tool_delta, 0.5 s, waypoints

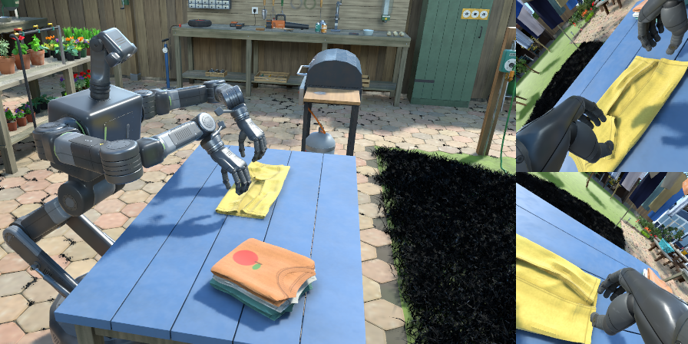R -58 620 1235, 3 100 2, 92 -2 -40, 36, tips 15 22 124, 21 72 125, 4 72 125, -12 73 122, -28 74 109. L -20 609 1470, -7 100 4, -83 -8 55, 36, tips 15 -21 125, 21 -72 125, 4 -72 126, -13 -72 121, -28 -75 109. Base. Camera 708, 1 42 91, 100 -2 0

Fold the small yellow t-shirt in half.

R487462500490508567500t500500500i500500500m500500500r500500500l500500500 L525422491503499558501t500500500i500499500m500500500r500500500l500500500 B500500500
